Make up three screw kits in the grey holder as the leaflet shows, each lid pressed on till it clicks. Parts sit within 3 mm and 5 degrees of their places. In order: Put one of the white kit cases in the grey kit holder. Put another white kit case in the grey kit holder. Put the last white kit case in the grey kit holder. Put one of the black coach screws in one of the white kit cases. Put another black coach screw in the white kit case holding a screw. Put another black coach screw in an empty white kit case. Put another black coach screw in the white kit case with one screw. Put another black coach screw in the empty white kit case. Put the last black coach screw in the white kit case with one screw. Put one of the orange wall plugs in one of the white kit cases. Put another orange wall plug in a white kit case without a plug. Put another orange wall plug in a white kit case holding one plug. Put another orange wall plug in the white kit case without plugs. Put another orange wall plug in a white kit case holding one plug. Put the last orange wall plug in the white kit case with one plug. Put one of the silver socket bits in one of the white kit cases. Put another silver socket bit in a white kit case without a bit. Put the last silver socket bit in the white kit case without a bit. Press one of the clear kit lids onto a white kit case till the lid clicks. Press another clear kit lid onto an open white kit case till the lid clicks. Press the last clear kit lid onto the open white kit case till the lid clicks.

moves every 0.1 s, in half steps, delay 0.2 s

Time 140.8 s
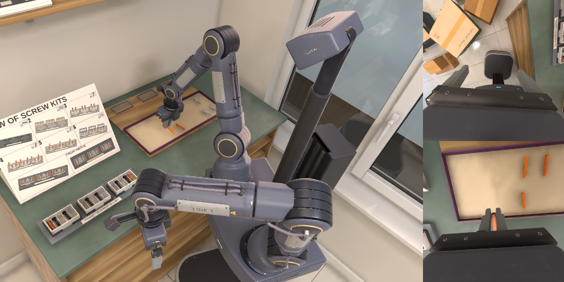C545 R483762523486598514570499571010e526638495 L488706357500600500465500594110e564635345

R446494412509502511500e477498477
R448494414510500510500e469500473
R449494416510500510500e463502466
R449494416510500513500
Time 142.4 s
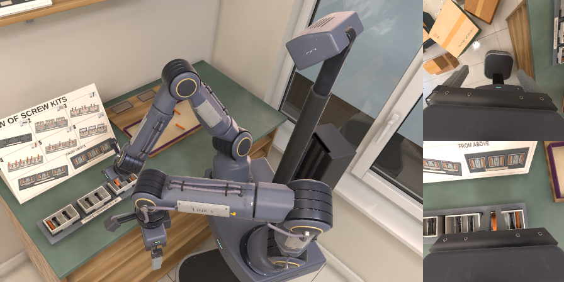C545 R440762453460582541571500571010e498646452 L488706357500600500465500594110e564635345

hold
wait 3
R502498503
hold
hold
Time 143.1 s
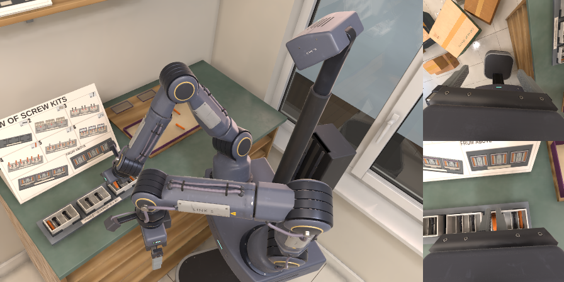C545 R440763453459582540571500571010e497647450 L488706357500600500465500594110e564635345

hold
R500506500
R500512500501500502500
R500516500
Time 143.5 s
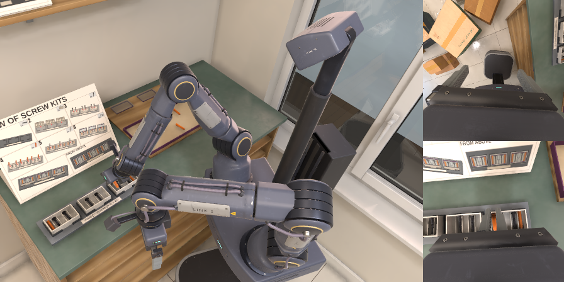C545 R440763453459582540571500571010e497647450 L488706357500600500465500594110e564635345

R502516499
R504518499
R504518499
R506516498
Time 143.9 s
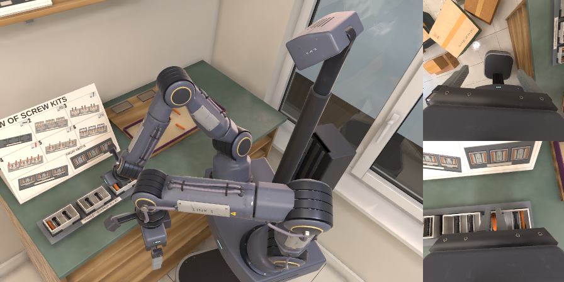C545 R439767453459581541571500571010e495649448 L488706357500600500465500594110e564635345

R505514496500500500507
hold
hold
hold
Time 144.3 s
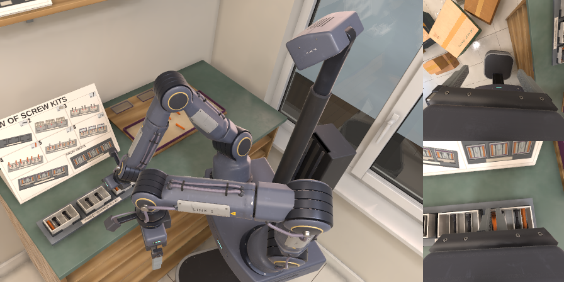C545 R440771452459581541571500571010e493652445 L488706357500600500465500594110e564635345

hold
hold
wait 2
R504486502
R505474506
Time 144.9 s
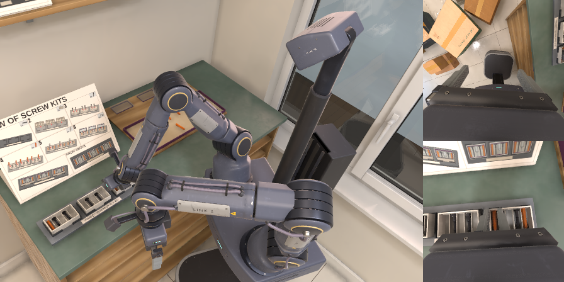C545 R440771452459582541571500571017e493652445 L488706357500600500465500594110e564635345

R514470527498500497500
R524474553495500494500
R531482575491500492500
R538490590490500490500
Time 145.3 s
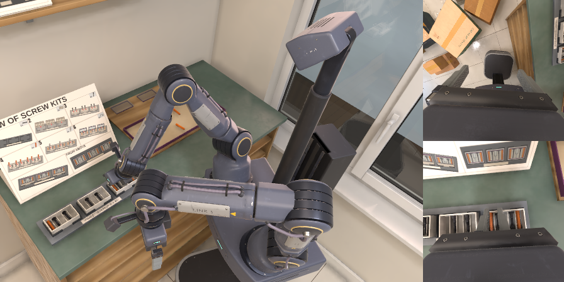C545 R442766456460583540571500571017e495648449 L488706357500600500465500594110e564635345

R543496596490500490500
R541498595491500492500
R541500595490502490500
R541500595490500490500
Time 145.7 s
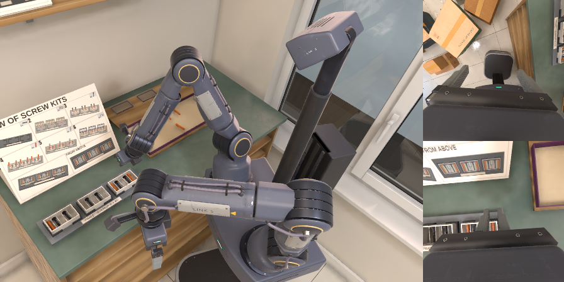C545 R450764475466588534570500571017e501643465 L488706357500600500465500594110e564635345

R543500593490500490500
R543500593491500489500
R541500595493500491500
R541500595491500492500
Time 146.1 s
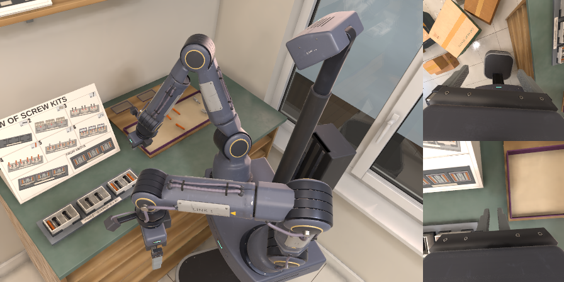C545 R458765496473592527571500571017e508640479 L488706357500600500465500594110e564635345

R540498593490500490500
R541498595491500489500
R543500593491500489500
R543500593490500490500
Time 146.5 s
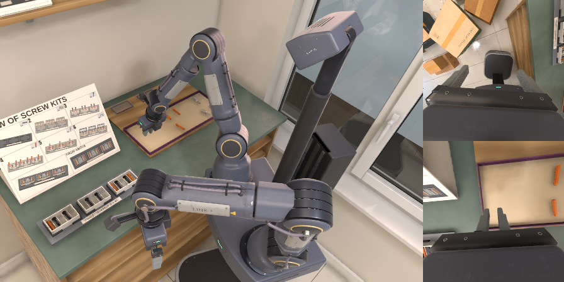C545 R466765517480596520571500570017e516641493 L488706357500600500465500594110e564635345

R545500597490500490500
R543500593490500490500
R543498593490500490500
R544500595490500490500
